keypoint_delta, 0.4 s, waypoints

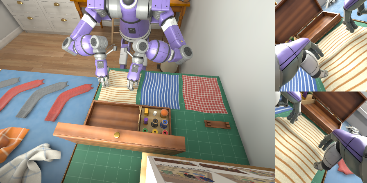R -188 589 505, 0 100 0, 3 0 -100, 48, tips 15 15 124, 24 78 125, 6 78 125, -10 41 66. L -31 590 480, 0 100 -1, 28 1 96, 45, tips 15 -17 124, 24 -77 125, 6 -77 125, -10 -40 66. Base. Camera 1379, 0 81 59, 100 0 0

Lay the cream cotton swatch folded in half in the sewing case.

R500515499500501495500501504t500500500i500500500m500500500r500500499 L500515499499501496502501505t500499500i500500500m500500500r500500500 B500500500
